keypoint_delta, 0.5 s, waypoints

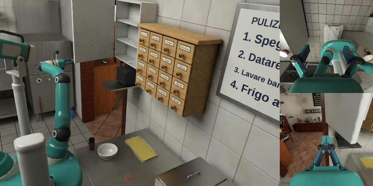R -465 524 1667, 83 -9 54, 55 1 -84, 0. L -950 620 1255, 0 100 0, 84 0 54, 96. Camera 1943, 3 41 91, 100 -8 0

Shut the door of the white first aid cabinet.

R497458494494480504495480504 L500500500
